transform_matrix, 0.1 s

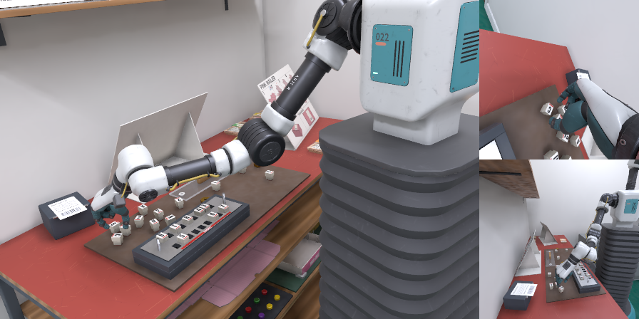R 532 -479 73, -16 -19 -97, 78 -63 0, 22, tips 15 21 125, 15 73 126, 6 44 74, -10 40 66, -21 40 59. Base. Camera 736 485 637, -49 -77 -40, -83 56 -7
matrix: 0.607 0.778 -0.162 0.532 0.754 -0.628 -0.194 -0.479 -0.253 -0.004 -0.968 0.073; gripper: 0.022; thumb: 0.015 0.021 0.125; index: 0.015 0.073 0.126; middle: 0.006 0.044 0.074; ring: -0.010 0.040 0.066; little: -0.021 0.040 0.059
base: 0.000 0.000 0.000

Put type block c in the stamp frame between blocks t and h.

matrix: 0.609 0.776 -0.164 0.532 0.750 -0.631 -0.200 -0.481 -0.259 -0.001 -0.966 0.072; index: 0.014 0.073 0.126
